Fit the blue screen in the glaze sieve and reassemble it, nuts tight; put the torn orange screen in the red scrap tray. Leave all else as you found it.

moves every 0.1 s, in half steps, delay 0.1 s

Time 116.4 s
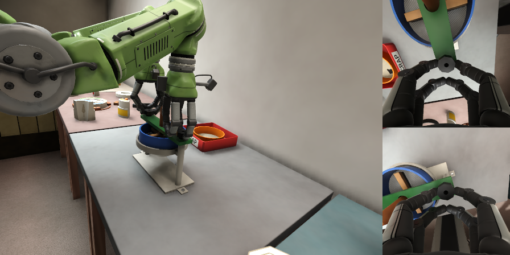C520 R494548366500600500527500404026t518479646i518521646m482507641r482494641e448512310 L468549411500600500404500473026t518521646i518479646m482494642r482506642e399507386

R501498514500612500500 L516498497500612500500e515496503
R504498515500612500500 L515498493500612500500e513492503
R509498514502614499500e510510512 L514498489499612498500e510496500
R512498511502614499500e505498506 L513498487499612498500e508500501
R514498507500612500500 L509498485502612499500e506500498
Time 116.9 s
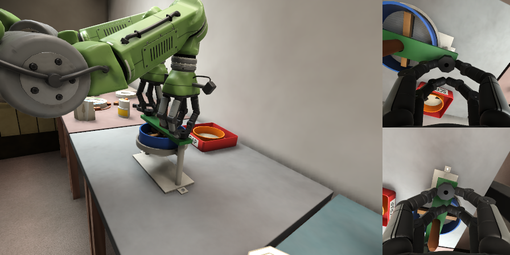C520 R495549371500600500432500426026t518479646i518521646m482507641r482494641e450512314 L473549410500600500426500567026t518521646i518479646m482494642r482506642e402506387

R515498506500612500500e509502511 L506498482502614499500e503500497
R517498502500614500500e505498506 L503498482500614500500e502502496
R516498497500614500500e505492503 L499498480500612500500e499502496
R516498495500612500500e504492502 L495498481500612500500e493500495
R515498490500612500500 L492498484500612500500e491500495
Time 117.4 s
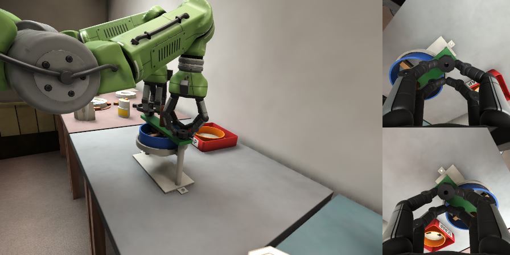C520 R500549372500600500404500529026t518479646i518521646m482507641r482494641e453511316 L474549405500600500528500596026t518521646i518479646m482494642r482506642e402506385

R513498487500612500500e505506503 L489498483500612500500e491502495
R511498486500614500500e503500500 L486498486500612500500e489506496
R507498484500612500500e500494497 L484498490500614500500e489506496
R503498482500612500500e499494496 L482498491500612500500e486504496
R499498480500612500500e499496496 L481498495500612500500e486502496
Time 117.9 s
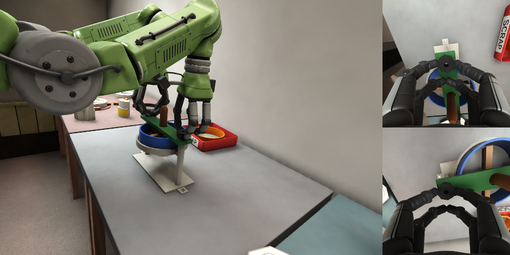C520 R503549369500600500464500593026t518479646i518521646m482507641r482494641e454512315 L471549403500600500593500536026t518521646i518479646m482494642r482506642e399507384

R496498480500612500500e490484485 L482498500500612500500e487504497
R493498482500612500500 L481498502500614500500e489500499
R490498482500612500500e490496488 L481498505500612500500e492500499
R487498485500614500500 L484498508500612500500e492500499
R484498487500612500500 L487498513500612500500e494498499
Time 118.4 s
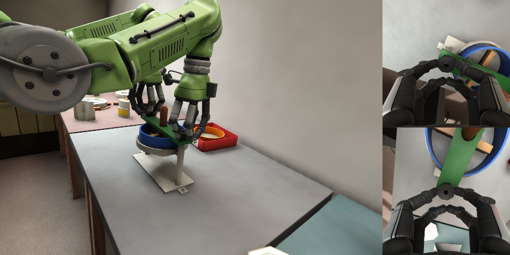C520 R502549365500600500560500580026t518479646i518521646m482507641r482494641e451510312 L467549403500600500580500440026t518521646i518479646m482494642r482506642e395508384

R482498491500612500500e491504492 L490498513500614500500e498492501
R482498494500606500500e491496492 L494498515502606499500e500496503
R487498497500568500500e496498498 L498498510502568499500
hold
R499498498500504500500
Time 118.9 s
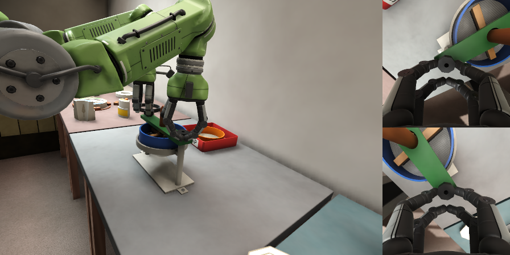C520 R499549363500600500600500503026t518479646i518521646m482507641r482494641e449512310 L465549406500600500504500400026t518521646i518479646m482494642r482506642e394507384

L499498498500500500500
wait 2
R499498498500498500500t501511497i499485495m500497499r500503499 L499498498500498500500t500489497i500516495m500504499r500496499
R499498498500496500500t500504499i500495499m500499500r500501500 L499498498500496500500t500496499i500506498m500501499r500499499
R500498500500496500500t500499500i500501500m500501500r500499500 L499498498500494500500t500501500i500499500m500499500r500501500
R500498500500492500500t500499500i500501500m500501500r500499500 L497498497502492499500t500501500i500499500m500499500r500501500
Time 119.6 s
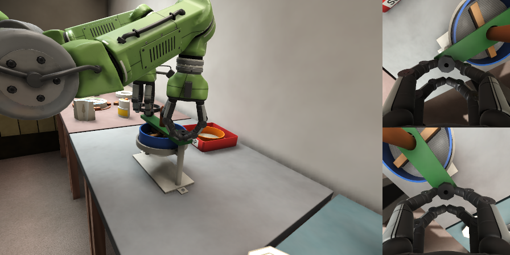C520 R499549363500600500600500503027t518478646i518521646m482507641r482494641e449512310 L465549407500600500503500400026t518521646i518479647m482493642r482506642e395507384

R502500499500478500500t500498500i500502500m500502500r500498500 L499500496502480499500t500502500i500499500m500498500r500502500
R504500499500458500500t500498500i500502500m500503500r500497500 L499500493500462500500t500502500i500498500m500497500r500503500
R510500502500430500500t500495500i500505500m500509502r500491502 L501500489500432500500t500506499i500495499m500491501r500509501
R512498505500406500500t500495500i500506500m500514504r500485504 L503500485500410500500t500507499i500493499m500485503r500515503
R512498508500392500500t500498500i500504500m500514504r500485504e507476505 L507498486500398500500t500504500i500496500m500485504r500515504
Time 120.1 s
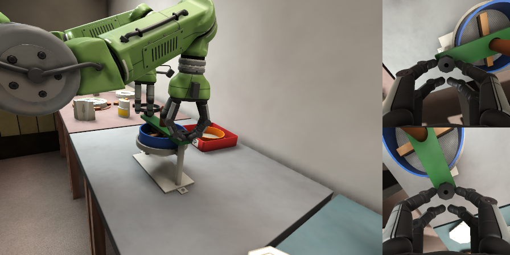C520 R500549363500600500594500533035t518474647i518525646m482511642r482490642e450510310 L465549405500600500532500405034t518525646i518475647m482489642r482511642e395508384

R510498512500390500500i500501500m500511503r500489503e508478506 L510498487500396500500t500500501i500499500m500489503r500511503
R509498514500390500500i500499500r500493501e508484509 L511498488500396500500t500498501m500494502r500507502
R504498515500388500500m500504501r500496501 L514500491500396500500i500501500m500496501
R500498516501388502500 L515498496499394498500
R498500517501390502500 L514498499499396498500
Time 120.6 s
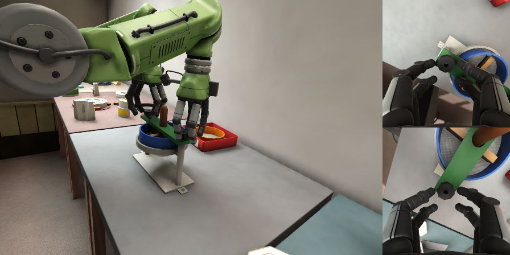C520 R503549366500600500524500597040t518472647i518528646m482526646r482474646e452505312 L468549402500600500595501470040t518528647i518472646m482474646r482527646e399513384

R494500515502390499500e507512512 L514500501500396500500e507472502
R491498515502390499500e503516510 L513500503500396500500
R487498513500388500500e501506507 L512498505500394500500
R485500510500390500500 L510498510500394500500
R484498508500390500500 L509498514500394500500
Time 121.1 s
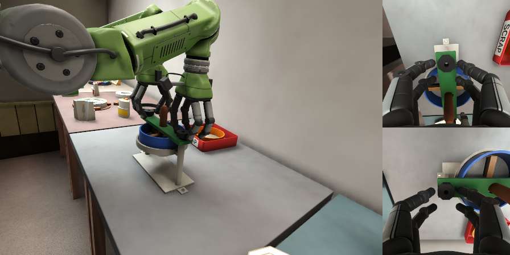C520 R502549371500600500431500573040t518472647i518528646m482527646r482473647e453505315 L472549403500600500581500559040t518528647i518472646m482472647r482527646e402512385

R484498505500390500500 L506500513500396500500
R480498501500390500500e494512499 L503500513500396500500e500474503
R480498498500388500500e496524498 L500498516502396499500
R481498495500388500500 L497498515502394499500
R481500490500390500500e491506492 L494500515500394500500e497488503
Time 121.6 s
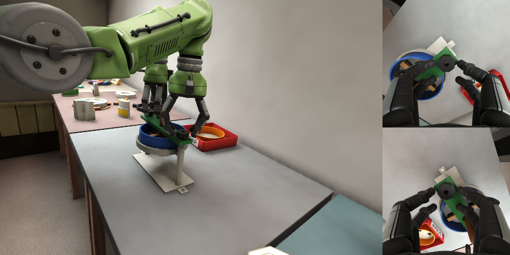C520 R497549372500600500404500471040t518472647i518528646m482527646r482473647e450505314 L474549407500600500490500599040t518528647i518472646m482472647r482527646e405512387

R486498489500390500500e492510491 L493496514499394498500
R489500486500390500500e491508489 L489498512502396499500
R489500483500388500500e491504489 L485500510500396500500e490496500
R492498481500388500500e493504488 L485498507500394500500e485482497
R496498483500390500500e494502489 L483500504500396500500
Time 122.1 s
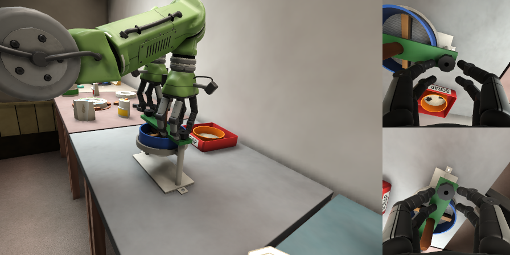C520 R494549369500600500463500407040t518472647i518528646m482527646r482473647e448507311 L472549411500600500418500557040t518528647i518472646m482472647r482527646e403510387

R499502483498394501500t500503500i500498500m500498500r500503500e495504491 L481500502500396500500e486504496
R503498485500410500500t500508500i500492500m500492500r500508500e498502494 L483498498500394500500e485498494
R504498489500434500500t500512500i500488500m500489500r500512500e499504496 L483498496500398500500t500497500i500502500m500503500r500498500e485496494
R501500494500464500500t500510500i500489500m500489500r500510500 L486500493500416500500t500491500i500508500m500508500r500492500e488504495
Rt500507497i500490496m500490496r500510496 L491498495500438500500t500488500i500511500m500512500r500488500e493506498
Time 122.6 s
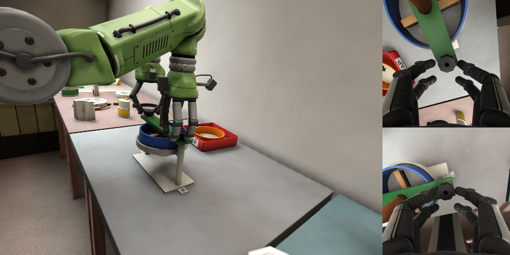C520 R495549365500600500545500410028t518478647i518522647m482521646r482479647e447508309 L468549411500600500405500468039t518527647i518472646m482473647r482527646e399509386

R497500497500498500500t500519490i500472486m500476487r500524487 L493500495500466500500t500493500i500511500m500511500r500489500e497504500
Rt500529483i500458474m500466477r500535476 Lt500496498i500503498m500504498r500497498
Rt500530484m500472482r500529481 Lt500484493i500521491m500518491r500483491
Rt500533482i500456473m500473483r500527482 Lt500472486i500536480m500531481r500469481
R499496498500504500500t500533483r500527483 L499498498500504500500t500468482i500541475m500534477r500466478
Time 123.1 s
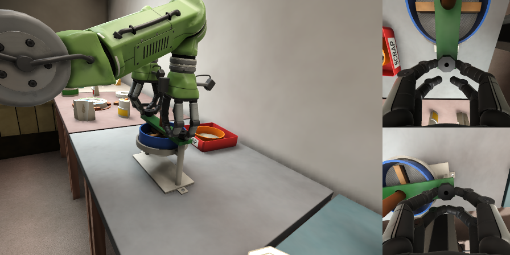C520 R495549365500600500550500413024t518480646i518520646m482505639r482495640e447508309 L467549410500600500419500442025t518521647i518479646m482492642r482509642e398510386

R498498501500518500500 L503496500500518500500m500524484r500475485
R497498503500534500500 L504496502502534499500t501466482i500544474m500527483r500473483
R495496504500550500500 L507496502502550499500
R495498507500560500500 L510496502500558500500
R496498508500562500500e505506509 L510496502500562500500
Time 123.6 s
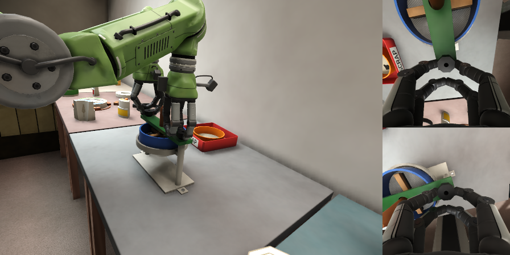C520 R494549366500600500530500405024t518480646i518520646m482505640r482495641e448509310 L468549411500600500408500461024t519519646i518480645m482495640r482505640e398509386

R496498508502566499500e504500507 L510496500499566498500e504492502
R499498511502580499500e505496509 L512496498499580498500e504498502
R500498513500596500500e507494512 L515496496500596500500e508502504
R503498513500604500500 L515496493500604500500e513490503
R507498512500608500500 L515496490500606500500e511488501
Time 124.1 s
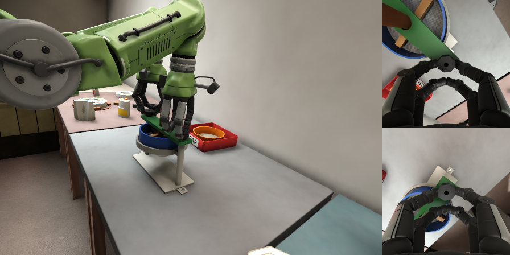C520 R494549369500600500463500407024t518481646i518520646m482505640r482495641e449509312 L471549411500600500404500528024t519519646i518480646m482495641r482505640e401507386

R509498511500608500500 L513496487500606500500e508490501
R512498508500606500500e510510512 L510496484500606500500e507496499
R512496505500606500500e506498508 L506496482500606500500e506500498
R513496503500606500500e507492505 L503496482500606500500e503498497
R514498499500606500500e505492503 L500496482500606500500e500498497
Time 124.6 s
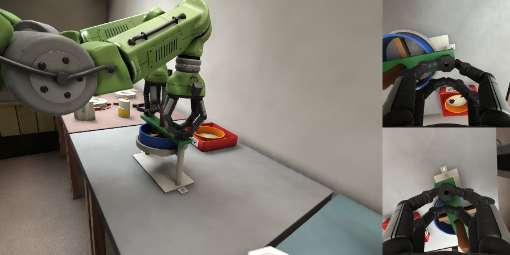C520 R498549372499600500403499477024t518481646i518520646m482505640r482495641e452512315 L474549408500600500468500595024t519519646i518480646m482495641r482505640e403506386

R513496497500606500500 L496496480500606500500e497500497
R513496494499606498500e508504506 L493496482500606500500e496500495
R514496491500608500500e505498503 L490496485500606500500t499467482i501544473e495502497
R511496488500608500500e504492499 L487496485500606500500e492502496
R508496488500602500500e503492500 L486496489500602500500t498467483i501544473m500527482e492504496
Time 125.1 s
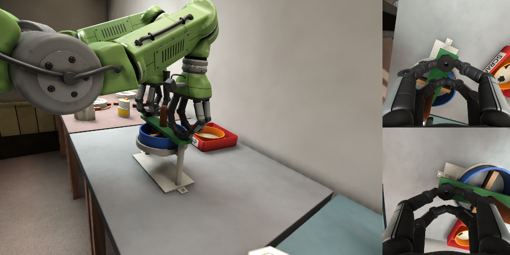C520 R502549371499600500425499567024t518481646i518521646m482505640r482495641e454512316 L473549404500600500559500581024t520519646i518479646m482495641r482505640e401506385

R504496489499578498500 L488496492500580500500i501544473e493500498
R502496493500554497500 L491496495501554502500i502544473
R498500501500486500500 L500500500500486500500i502544473
Li502544473
Li502544473
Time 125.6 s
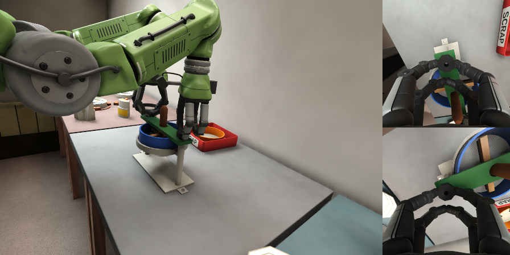C520 R503549369500600500467500594024t517481646i518520646m482505640r482495641e454512315 L472549402500600500591500542024t519519646i518480646m482495641r482505640e400507384

R497498500 L499498498i502545473
Lt501467483i502545473
R499498498500504500500 Li502544473
R499498496500520500500e500498500 Li502545473
R501498494500538500500e500492497 Li502545473
R501498492500552500500 Li501545473
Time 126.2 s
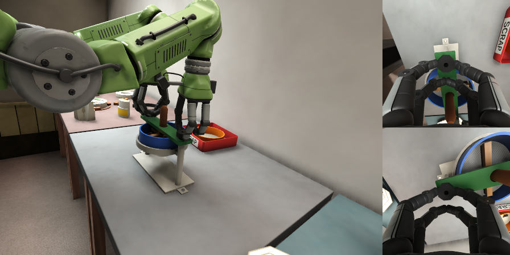C520 R503549369499600500465500594024t518481646i518520646m482505640r482495641e454511315 L472549403500600499587500548024t518519646i518479646m482495641r482505640e400507384

R501498492500554500500 Li501545473
R498498501500482500500 L499498498500500500500i501545473
Li501545473
Li501545473
Li501545473
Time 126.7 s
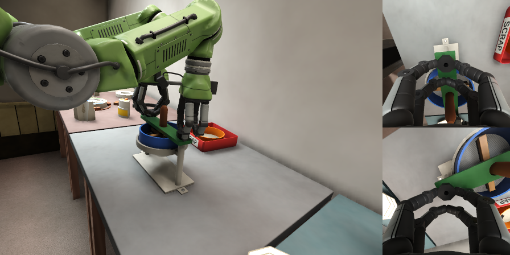C520 R503549368499600500474500597024t518481646i518520646m482505640r482495641e453510315 L472549403500600499588500548024t518519646i518479646m482495641r482505640e400507384

Li501545473
L496498498500508500500i501545473
L495498497500524500500i501545473
L492498496500540500500i501545472
L489498496502554499500t500468483i501545473e493500498
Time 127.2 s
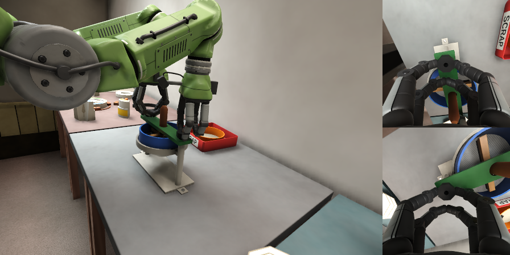C520 R503549368499600500475500597024t518481646i518521646m482505640r482495641e453510315 L471549402500600499594500534024t519519646i518479646m482495641r482505640e399506384

L487498497502562499500i501545473e493504498
L500498500500490500500i501545473e504498502
Li502545473
Li502545472
Li502545472
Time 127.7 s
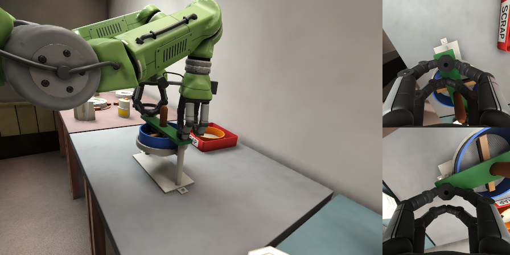C520 R503549368499600500475500597024t518481646i518520646m482505640r482495641e453510315 L471549402500600499596500529024t519519646i518479646m482495641r482505640e399506384

Li502545472
Rt500525489i500464482m500479488r500521487 Lt500475488i502536481m500521487r500479487
Rt500509497i500486496m500492497r500508497 Lt500491497i501514496m500508497r500492497
Rt500499500i500500501m500500501r500500501 Lt500501500i500500501m500500501r500500501
Rt500499500i500501500m500501500r500499500e500494500 Lt500501500i500499500m500499500r500501500
Rt500499499i500501499m500501499r500499499 Lt500502500i500499500m500499499r500501499
R499496498t500499499i500502499m500501499r500499499 L499496498i500499499m500499499r500501499e504508502
R499488498t500495500i500505500m500508501r500492501 L496490498t500505500i500495500m500492501r500508501e503508500
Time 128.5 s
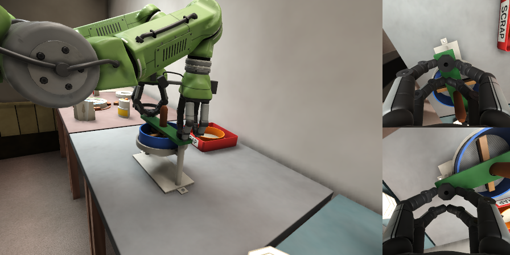C520 R503549368499600500475500597029t518478646i518523646m482507642r482493642e453509315 L471549402500600499596500529029t518522647i518477647m482493642r482507642e399506384

R496476495503500497500t500488501i500512500m500519504r500480504 L493476498502500496500t500511500i500488500m500481504r500519504
R492466491508500494500t500496501i500503500m500513504r500486504 L487466497502500490500t500502500i500497500m500488504r500512504
R488456479516500485500t500495500i500506500m500515503r500485503 L475456497505500478500t500504500i500495500m500486503r500514503
R482448468527500476500t500492500i500508500m500515502r500485502 L462448498509500467500t500507500i500493500m500486502r500514502
R477448459533500471500t500486500i500514500m500519501r500482501 L451448496513500459500t500514500i500487500m500482501r500518501
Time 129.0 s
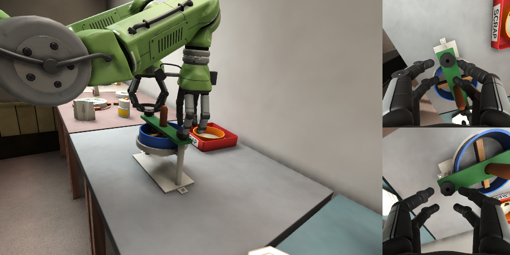C520 R502542367505600505474496597044t518470647i518530646m482523645r482477645e450509311 L469542402508600501595492529042t518528647i518470646m482478645r482522645e394507383

R475452453537500467500t500483500i500517500m500520501r500480501 L446452497514500455500t500517500i500483500m500480501r500520501
R478452454537502467500t500489500i500511500r500486500e412518409 L448454499515500452500i500487500m500484500r500516500
R479454458537502467500t500495500 L450454499513500453500i500493500
R482458466533500471500 L458460499510500458500i500498500
R488470476523500478500 L470470498507500471500
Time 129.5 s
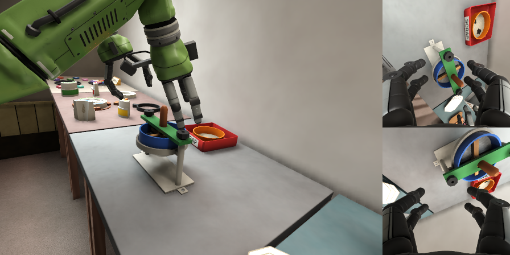C520 R497530356532588536471473592079t518452647i518548646m482546647r482454647e430517290 L457530402547587512583451526079t518547647i518452647m482454647r482546647e367518375

R494484487513500487500m500501500 L484484500504500483500
R499494496 L496494501
R503498500 L501498502502500499500
hold
L501500502
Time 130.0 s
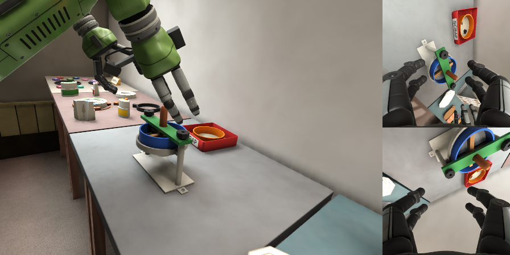C520 R495525353542579545467467588080t518452647i518548646m482548647r482453647e421519284 L453525402560579515575438524080t518548647i518452647m482452647r482548646e357520370

hold
hold
hold
hold
hold
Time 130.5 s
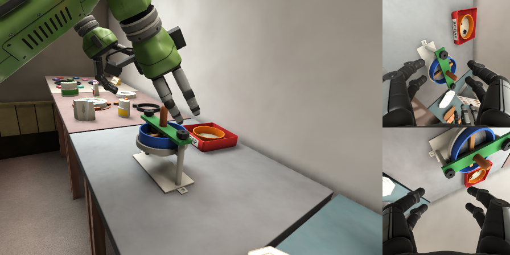C520 R495525353542579545467467588080t518452647i518548646m482548647r482453647e421519284 L453525402560579515575438523080t518548647i518452647m482452647r482548646e357520370

hold
hold
hold
hold
hold
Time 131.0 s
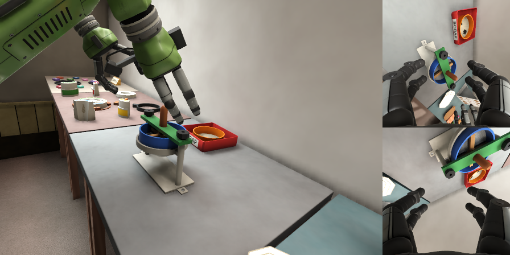C520 R495525353542579545467467588080t518452647i518548646m482548647r482453647e421519284 L453525402560579515575438523080t518548647i518452647m482452647r482548646e357520370

hold
hold
hold
hold
hold
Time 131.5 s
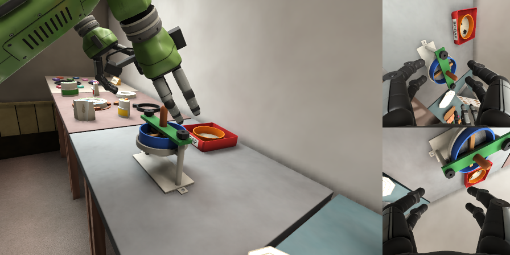C520 R495525353542579545467467588080t518452647i518548646m482548647r482453647e421519284 L453525402560579515575438523080t518548647i518452647m482452647r482548646e357520370

done
